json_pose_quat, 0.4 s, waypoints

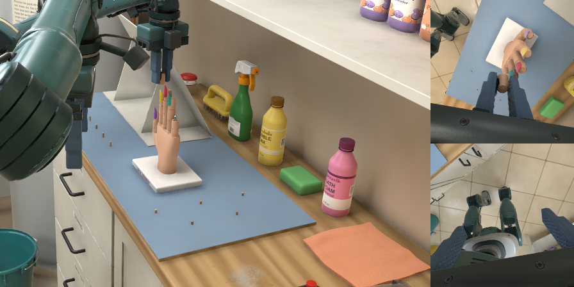R 252 -140 348, 0 0 -100, 0 -100 0, 110. L 398 372 269, -1 0 -100, 81 58 -1, 18. Base. Camera 318 -960 735, 14 89 -42, 99 -12 7
{"right": {"position": [0.252, -0.140, 0.348], "rotation": [0.000, -1.000, 0.000, 0.000], "gripper": 0.110}, "left": {"position": [0.398, 0.372, 0.269], "rotation": [0.004, -0.458, -0.889, 0.002], "gripper": 0.018}, "base": [0.000, 0.000, 0.000]}

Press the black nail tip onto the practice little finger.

{"right": {"position": [0.252, -0.139, 0.349]}, "left": {"position": [0.434, 0.355, 0.232], "rotation": [0.000, -0.569, -0.822, -0.003], "gripper": 0.000}, "base": [0.000, -0.001, -0.001]}
